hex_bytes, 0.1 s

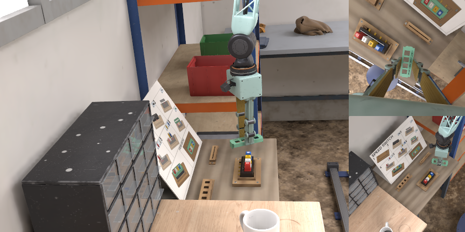R 183 736 1479, 0 100 0, -28 0 96, 39. Camera 804, -4 39 92, 99 10 0

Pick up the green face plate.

87673F763806800652D76
